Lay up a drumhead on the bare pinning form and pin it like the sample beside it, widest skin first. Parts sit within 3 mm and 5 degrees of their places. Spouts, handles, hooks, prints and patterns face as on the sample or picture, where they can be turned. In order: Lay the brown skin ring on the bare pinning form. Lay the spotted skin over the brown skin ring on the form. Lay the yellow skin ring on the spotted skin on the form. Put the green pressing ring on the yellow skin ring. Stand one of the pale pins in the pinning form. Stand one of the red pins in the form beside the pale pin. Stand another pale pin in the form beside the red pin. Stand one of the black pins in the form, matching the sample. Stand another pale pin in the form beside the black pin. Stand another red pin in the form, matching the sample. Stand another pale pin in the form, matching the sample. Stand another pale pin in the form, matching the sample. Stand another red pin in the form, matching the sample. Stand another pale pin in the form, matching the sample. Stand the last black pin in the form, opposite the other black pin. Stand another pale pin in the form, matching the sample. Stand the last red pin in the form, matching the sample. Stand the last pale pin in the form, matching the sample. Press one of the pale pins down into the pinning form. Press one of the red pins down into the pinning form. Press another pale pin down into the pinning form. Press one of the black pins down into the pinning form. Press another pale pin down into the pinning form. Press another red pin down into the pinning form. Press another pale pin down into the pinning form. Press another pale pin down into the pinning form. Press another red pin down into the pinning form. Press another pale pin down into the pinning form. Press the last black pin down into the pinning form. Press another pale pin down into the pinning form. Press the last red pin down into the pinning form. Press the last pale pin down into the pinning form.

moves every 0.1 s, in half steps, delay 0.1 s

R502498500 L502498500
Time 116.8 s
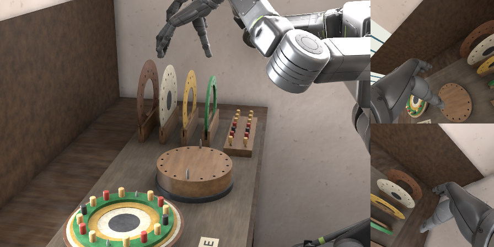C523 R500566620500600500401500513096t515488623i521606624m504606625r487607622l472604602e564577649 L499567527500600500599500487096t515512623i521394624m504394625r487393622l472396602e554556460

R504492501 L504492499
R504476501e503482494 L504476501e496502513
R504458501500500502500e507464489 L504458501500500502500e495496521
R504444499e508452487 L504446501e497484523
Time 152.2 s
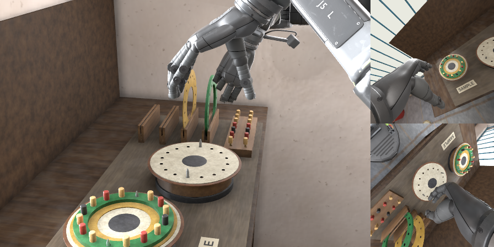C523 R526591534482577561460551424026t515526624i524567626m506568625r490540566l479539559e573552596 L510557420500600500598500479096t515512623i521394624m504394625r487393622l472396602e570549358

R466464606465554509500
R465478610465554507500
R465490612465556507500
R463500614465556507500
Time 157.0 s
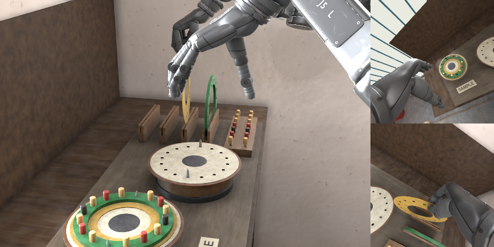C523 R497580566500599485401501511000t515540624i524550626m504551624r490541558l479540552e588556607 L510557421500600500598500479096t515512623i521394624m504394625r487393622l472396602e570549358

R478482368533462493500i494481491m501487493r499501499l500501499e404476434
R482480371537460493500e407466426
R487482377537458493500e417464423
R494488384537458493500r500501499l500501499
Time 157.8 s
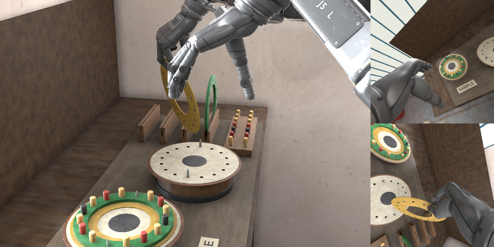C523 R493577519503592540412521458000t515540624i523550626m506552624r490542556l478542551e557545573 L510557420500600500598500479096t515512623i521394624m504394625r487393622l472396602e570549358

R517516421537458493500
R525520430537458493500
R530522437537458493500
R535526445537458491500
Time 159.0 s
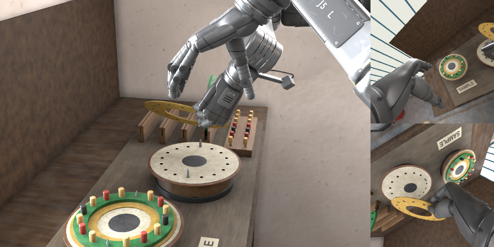C523 R513598493452539579474579445000t515540624i523550626m506552624r490542556l478542551e549547544 L510557420500600500598500479096t515512623i521394624m504394625r487393622l472396602e570549358

R546552510539458491500e510578497
R542548514537458493500e508550501
R541548517537458493500e504524499
R535544521539458491500
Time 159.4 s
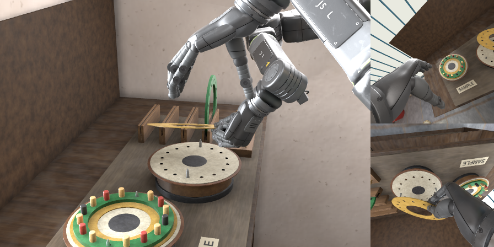C523 R520608495431522569494593464000t515540624i523550626m506552624r490542556l478542551e550558544 L510557420500600500598500479096t515512623i521394624m504394625r487393622l472396602e570549358

R532542526539458491500
R530540528535460491500
R526538527533462493500
R519528522525472494500
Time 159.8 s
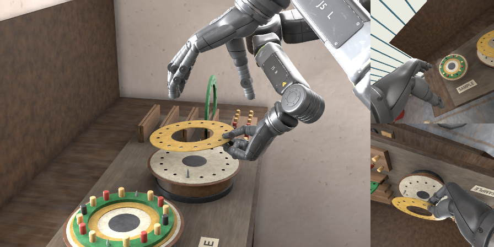C523 R526617500414511550506599490000t515540624i523550626m506552624r490542556l478542551e551558545 L510557420500600500598500479096t515512623i521394624m504394625r487393622l472396602e570549358

R514516514516482496500e503508504
R507506507508492497500e503512506
hold
hold
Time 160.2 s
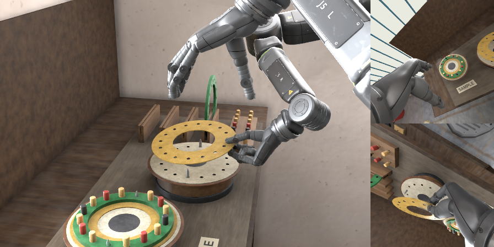C523 R527619501410509543509600499000t515540624i523550626m506552624r490542556l478542551e551560546 L510557420500600500598500479096t515512623i521394624m504394625r487393622l472396602e570549358

R502498502
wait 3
R503498504
R503498504500500502500
hold
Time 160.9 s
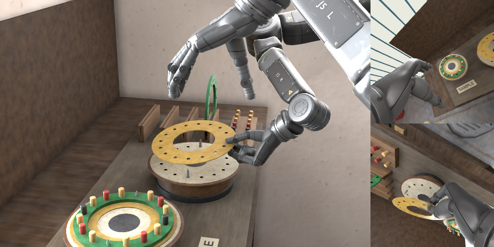C523 R527619501410509543509600498000t515540624i523550626m506552624r490542556l478542551e551560546 L510557420500600500598500479096t515512623i521394624m504394625r487393622l472396602e570549358

hold
R502502502496502503500
R502508502492502503500
R502516502489504506500
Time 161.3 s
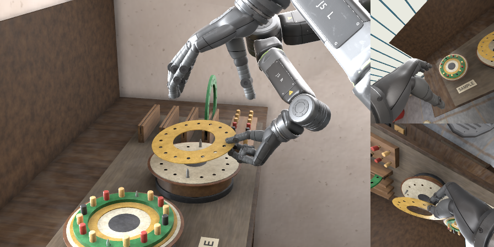C523 R527620501411508544508600497000t515540624i523550626m506552624r490542556l478542551e551561546 L510557420500600500598500479096t515512623i521394624m504394625r487393622l472396602e570549358

R502522500487506508500
R502522500491504505500
R502520502494502503500
R502518502
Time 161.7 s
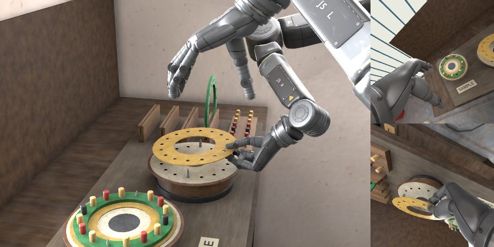C523 R527624501412508546504599489000t515540624i523550626m506552624r490542556l478542551e552564547 L510557420500600500598500479096t515512623i521394624m504394625r487393622l472396602e570549358

R500516502498500498500
R500512502497500490500
R500510502496500482500
R500506502493502477500
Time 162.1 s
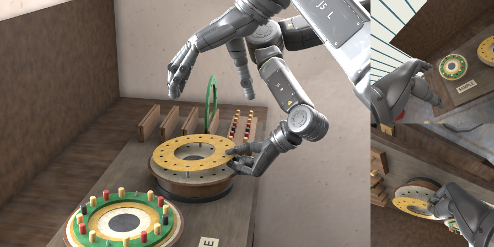C523 R527628501412513546508599487000t515540624i523550626m506552624r490542556l478542551e553566548 L510557420500600500598500479096t515512623i521394624m504394625r487393622l472396602e570549358

R500502502491502475500
R500502502489502475500
R500502502489500475500
R500502502491500481500
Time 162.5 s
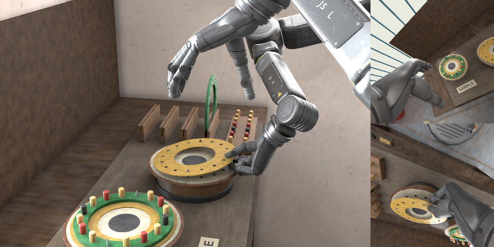C523 R527630501417531546525595481000t515540624i523550626m506552624r490542556l478542551e553564553 L510557420500600500598500479096t515512623i521394624m504394625r487393622l472396602e570549358

R500500502494500487500
hold
R502500502497500496500
hold
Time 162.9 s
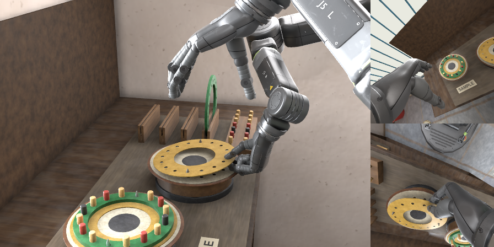C523 R527630501420540544533592477000t515540624i523550626m506552625r490542556l478542551e553564555 L510557420500600500598500479096t515512623i521394624m504394625r487393622l472396602e570549358

hold
Rt502515493i500499500m500499500l501500500
Rt499486500m500499500
Rt501488499i500499500m500499500
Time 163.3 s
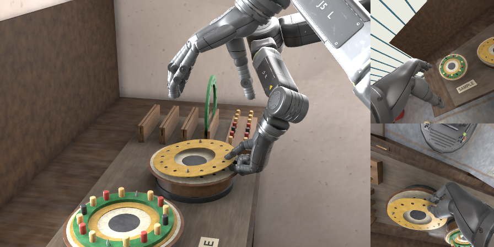C523 R527630501420540544533591477000t515539623i524552626m506552625r490542556l478542551e554564555 L510557420500600500598500479096t515512623i521394624m504394625r487393622l472396602e570549358

Rt501487499m500500499
Rt499483499
R500498502t498492500m500501500
Rt498497501
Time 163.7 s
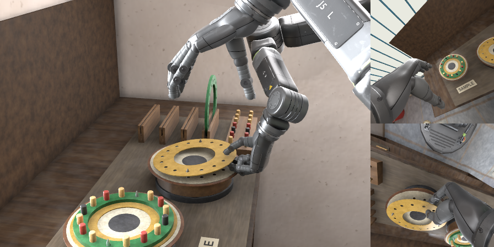C523 R527630501420541544534591477014t514520623i523549625m506551624r490542556l479542551e554564556 L510557420500600500598500479096t515512623i521394624m504394625r487393622l472396602e570549358

Rt499503501
hold
hold
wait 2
R504498501
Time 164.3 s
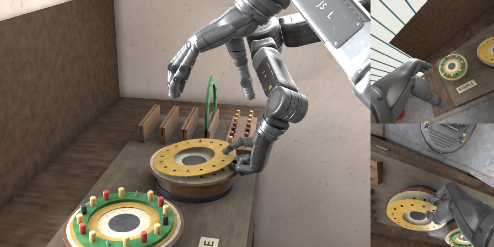C523 R527630501420541544533591477011t513523624i523549625m506551624r490542556l479542551e554564556 L510557420500600500598500479096t515512623i521394624m504394625r487393622l472396602e570549358

R508498499
R514500496
R517498494
R521496493
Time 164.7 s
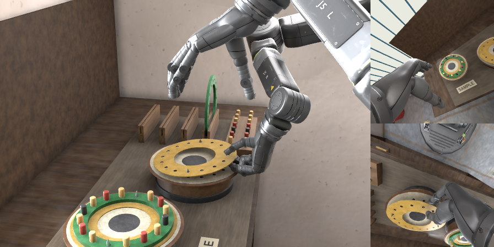C523 R529630500420541544534591477012t513523624i523549625m506552624r490542556l479542551e553565555 L510557420500600500598500479096t515512623i521394624m504394625r487393622l472396602e570549358

R525496492
R531492490
R535488487
R529486488
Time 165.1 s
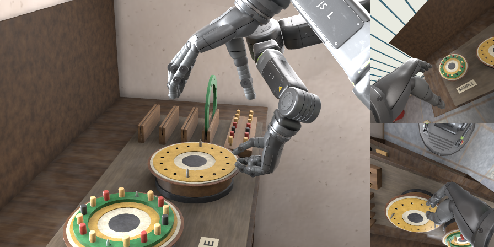C523 R535629498420541544533591477012t513523624i523549625m506552625r490542556l479542551e553566552 L510557420500600500598500479096t515512623i521394624m504394625r487393622l472396602e570549358

R521486493
R512490496
hold
Rt500499500
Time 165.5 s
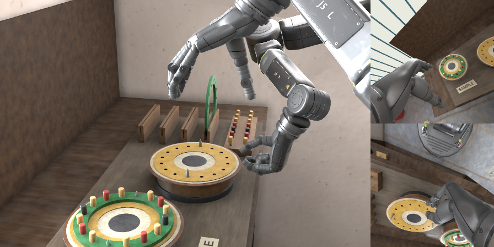C523 R538627497420541544533591477012t513523624i523549625m506552625r490542556l479542551e553566551 L510557420500600500598500479096t515512623i521394624m504394625r487393622l472396602e570549358

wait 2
R501482504496508501500t502506501i501516500m500513501r500498510l501497508
R499464508490518501500t502500501i501521501m500518501
R494438515480532505500i501519500m500517501
R491422525471544506500i500511499r500500502e502470544
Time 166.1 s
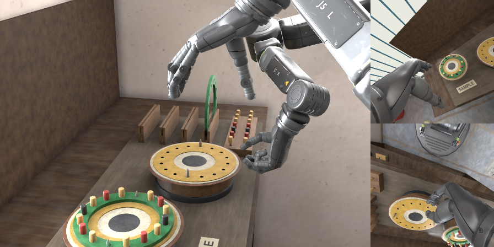C523 R538623498424542549531590470024t515525625i524564626m506565625r490540565l479539558e553564554 L510557420500600500598500479096t515512623i521394624m504394625r487393622l472396602e570549358

R489420538465552507500r500500501l500500501e510474557
R488432548465554507500
R488444556464556505500
R488452562464556505500
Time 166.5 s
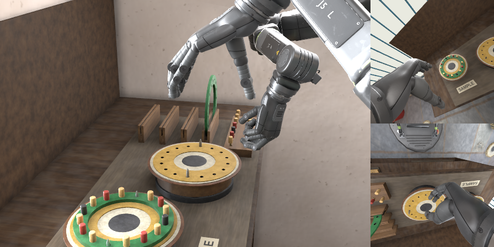C523 R536608506442553562510580441033t515523625i524570625m506571626r490540566l479539559e557560568 L510557420500600500598500479096t515512623i521394624m504394625r487393622l472396602e570549358

R485454569465554507500
R486454577465554507500
R485454585465554507500
R484454591465556507500
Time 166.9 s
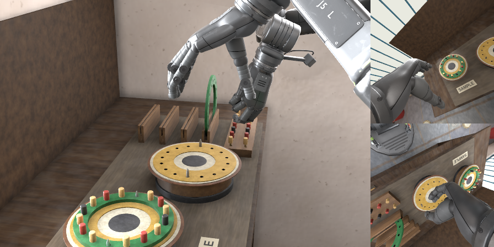C523 R533599521466569564480561423033t515522625i524570625m506571626r490540566l479539559e567559586 L510557420500600500598500479096t515512623i521394624m504394625r487393622l472396602e570549358

R483454595464556505500
R483456597464554505500
R481462599465554507500
R482472603465554507500
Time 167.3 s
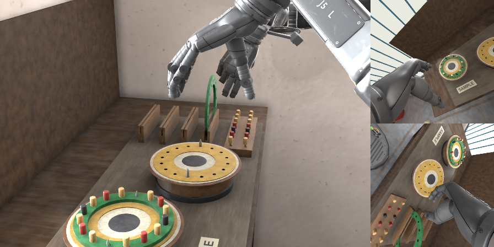C523 R530591540487584553447539425033t515522625i524570625m506571626r490540566l479539559e583557603 L510557420500600500598500479096t515512623i521394624m504394625r487393622l472396602e570549358

R484486605465554507500
R483496609464556505500
R483502611464556505500
R483504609465554507500e583486533
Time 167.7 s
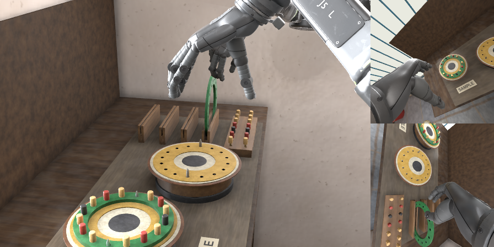C523 R527589561501595532419519445033t515522625i524570625m506571626r490540566l479539559e602557613 L510557420500600500598500479096t515512623i521394624m504394625r487393622l472396602e570549358

R484508603465554507500e578484528
R486512591465556507500
R488516576465556507500
R488518562465554507500
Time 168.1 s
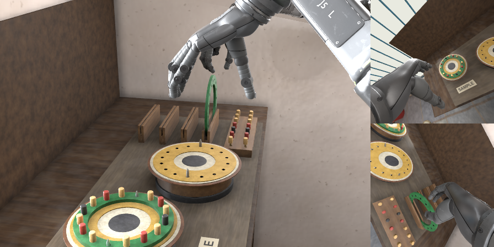C523 R523591581504600505403505478033t515522625i524570625m506571626r490540566l479539559e616554618 L510557421500600500598500479096t515512623i521394624m504394625r487393622l472396602e570549358

R491520552466552505500
R492520546468548504500
R494516533476538505500
R497510521484524504500
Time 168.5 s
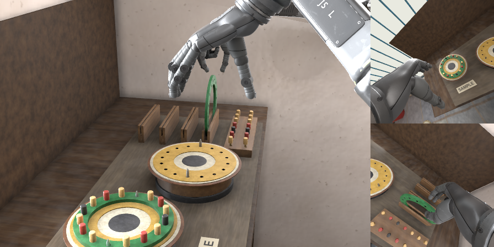C523 R521596590498598480401501513033t515522625i524570625m506571626r490540566l479539559e622554619 L510557421500600500598500479096t515512623i521394624m504394625r487393622l472396602e570549358

R499504508492512501500
R500500502498504500500
R500498500
hold
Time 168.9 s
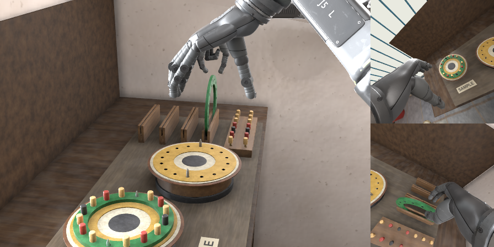C523 R521596592495597476402500521033t515522625i524570625m506571626r490540566l479539559e623554619 L510557421500600500598500479096t515512623i521394624m504394625r487393622l472396602e570549358

hold
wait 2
R499498496
hold
hold
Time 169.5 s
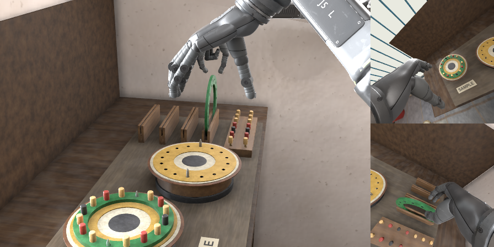C523 R520596592495597476402500521033t515522625i524570625m506571626r490540566l479539559e623554619 L510557421500600500598500479096t515512623i521394624m504394625r487393622l472396602e570549358

hold
R500512502t500507500i500496501m500494500
R501524504
R502532502i500496500m500494499
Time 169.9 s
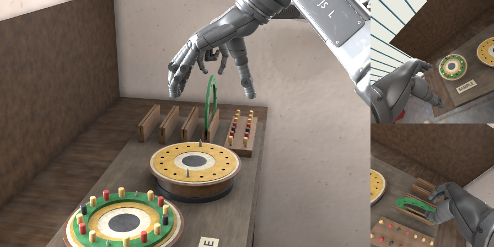C523 R520599592495597476402500521025t515527625i524568626m506567626r490540566l479539559e623554619 L510557421500600500598500479096t515512623i521394624m504394625r487393622l472396602e570549358

R500530498t500505500i500493500m500494500
R499524496t500505500i500493500m500494500
R499514496m500495500
Rt500505500i499493500m500494500
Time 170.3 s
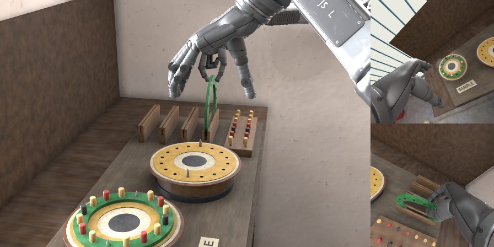C523 R520604592495597476402500521012t515533625i524561626m506560626r490540566l479539559e623555618 L510557421500600500598500479096t515512623i521394624m504394625r487393622l472396602e570549358

R502500498t500505500i500493500m500494500
Rt500505500i500493500m500494500
R500500500t500502499i500494499m500499499
R500500500t501514495i498493497m499494497r500500498l500500499
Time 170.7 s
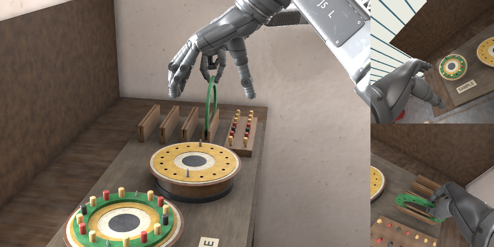C523 R520604592495597476402500521005t515535625i524555626m506555626r490540566l479539559e623556618 L510557421500600500598500479096t515512623i521394624m504394625r487393622l472396602e570549358

R500498500t503528488i497488494m499488493r500500497l500500497
R500490500t505537481i496484492m499484491
R500476500t505535482i496483492r500500497
R499454496t505535482i495482492m499483491r500500497l501501498
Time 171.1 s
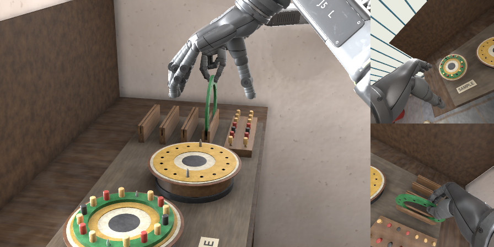C523 R520603592495597476402500521002t515537624i526554625m503554625r490540563l479539557e623555618 L510557421500600500598500479096t515512623i521394624m504394625r487393622l472396602e570549358

R499436490l501501498
R494426471r500500497l501501498
R489426447t503535482i493482491m498484491r500500497l500500498
R482438416504496499500
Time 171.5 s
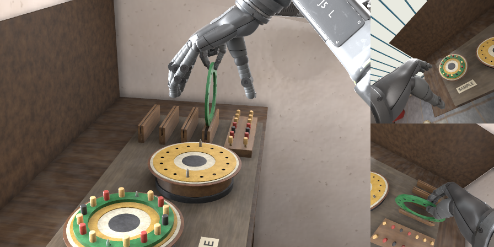C523 R519589586495597476402500521002t517537624i526554626m508554625r490540560l479540554e619554618 L510557421500600500598500479096t515512623i521394624m504394625r487393622l472396602e570549358

R477456392506494497500r500501497l500500498e421512483
R471474377514486496500e399514472
R468482373522476495500
R470484371527466494500r500501499l500501499
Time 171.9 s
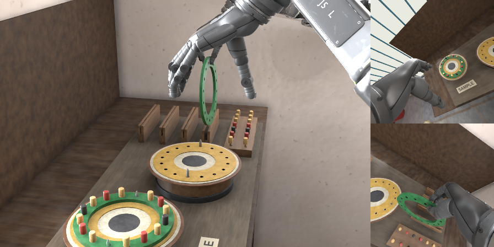C523 R514583562499599485401501511001t515538624i522555626m503553625r490541557l479540552e600557612 L510557421500600500598500479096t515512623i521394624m504394625r487393622l472396602e570549358

R472482373533462493500
R477482374537460493500
R479482378537458493500t504534482i497480490r499501499l500501499
R484488387537458493500e403466414
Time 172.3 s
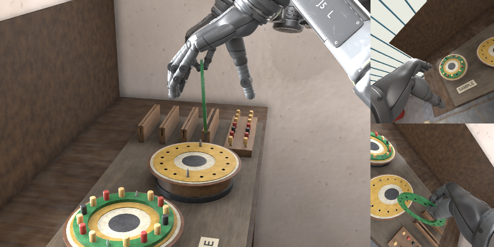C523 R509580537505599511402507484001t515538624i523555626m503553625r490542557l478541551e575555596 L510557420500600500598500479096t515512623i521394624m504394625r487393622l472396602e570549358

R489496392537456493500
R494502400537456491500
R497506407537458491500
R503512417537458493500
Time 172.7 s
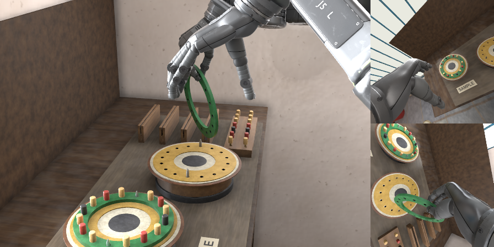C523 R506580517503592540412521458001t515537624i525553625m503554625r490542556l478542551e559549577 L510557420500600500598500479096t515512623i521394624m504394625r487393622l472396602e570549358

R508516426537458493500
R511518434537456493500
R512520442537458493500
R517526449537458493500
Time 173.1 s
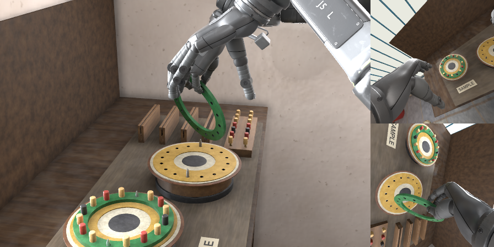C523 R508583503492578563429540442001t515537624i525553625m503554625r490542556l478542551e552545561 L510557420500600500598500479096t515512623i521394624m504394625r487393622l472396602e570549358

R520530455537456493500
R521534465537456491500t503535482i494482491m502484490r500501500
R525538474537458491500e492494455
R528544480537458493500
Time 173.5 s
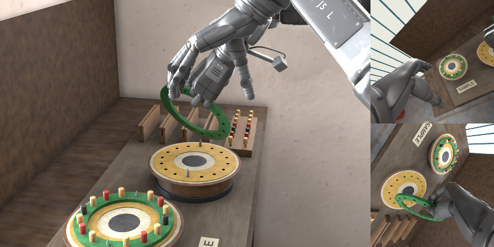C523 R511590496474559576452561437002t515537624i523554625m504554625r490543556l478542551e549545550 L510557420500600500598500479096t515512623i521394624m504394625r487393622l472396602e570549358

R528544486537458493500
R529546494537458491500
R531546502537456491500m500485491e499522478
R531548506537456493500e502548488
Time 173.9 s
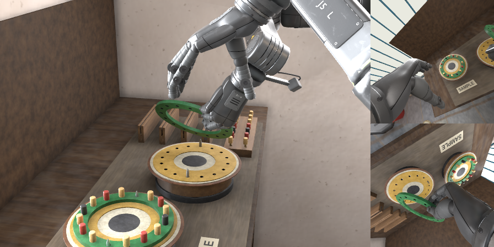C523 R516599494452540579475579445002t515537624i522554625m505554625r490543556l478542551e549547544 L510557420500600500598500479096t515512623i521394624m504394625r487393622l472396602e570549358

R530548512537458493500e507568493
R530544516537458493500i497482492m497487493e506546499
R529542518539458491500e503520494
R527542522539458493500e500502498
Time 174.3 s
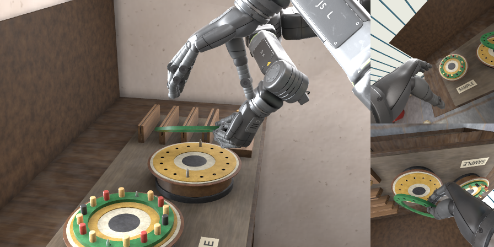C523 R521609496431522569494593464001t512537624i528551624m506556626r490543556l478542551e550556544 L510557420500600500598500479096t515512623i521394624m504394625r487393622l472396602e570549358

R524540525537458493500t507535482m499481490
R522536527537460491500
R520532528533464491500t511535482i492485492m500480489e503508506
R517524522525472494500t510528487i492488494m499484492r500501499e503512506
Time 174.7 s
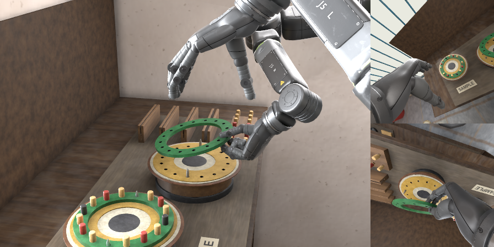C523 R524616500414511550507599490000t509538623i527550624m507556626r490543556l478542551e550556545 L510557420500600500598500479096t515512623i521394624m504394625r487393622l472396602e570549358

R512516514516482498500t511525489i494489494m499486493
R505506507508492499500t512526489i498490495
Rt511527488i500490496m498488494
R502498502500500500500t510530486i497488494m497487493
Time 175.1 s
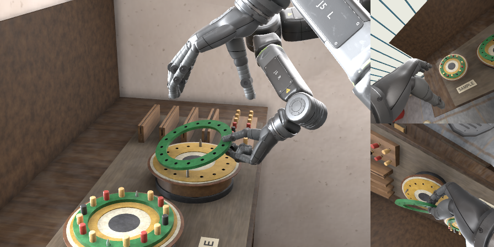C523 R525619502410508543509600498002t512537624i523553625m508555625r490544556l478542551e550557546 L510557420500600500598500479096t515512623i521394624m504394625r487393622l472396602e570549358

Rt510533484i497485493m497485492
R502498502t510535482i496482492m498483491
Rt510536481i496482491m499482490
hold
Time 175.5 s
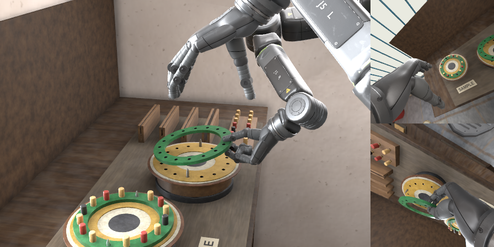C523 R525619502410509543509600498002t513537624i523553625m506555625r490544555l478542551e550557546 L510557420500600500598500479096t515512623i521394624m504394625r487393622l472396602e570549358

R502496502t510536481m499484491
R503496504i498483492
hold
Rm496486493
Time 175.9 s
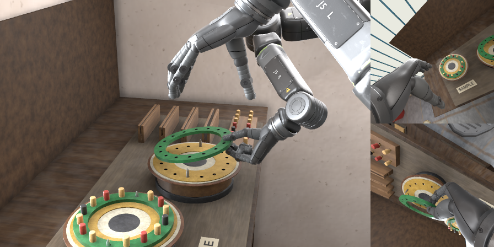C523 R525618502410509543509600498001t515536624i527552625m509554625r490544555l478542551e550557546 L510557420500600500598500479096t515512623i521394624m504394625r487393622l472396602e570549358

Ri493482491m496485492
Rm497483491
R502500500498500502500m504483490
R502504500497500505500
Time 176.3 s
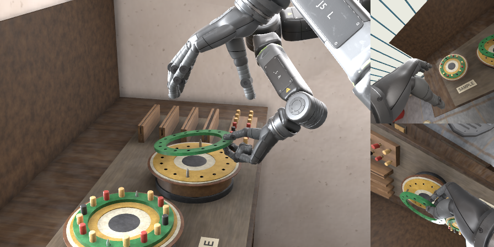C523 R525619502410509543508600498000t521537624i521555626m505550624r490544555l478542551e550557546 L510557420500600500598500479096t515512623i521394624m504394625r487393622l472396602e570549358

R502508502495502509500t501536481i499481491m500490494
R500514502492504513500
R500518502488504516500t498535482
R502520500488502514500
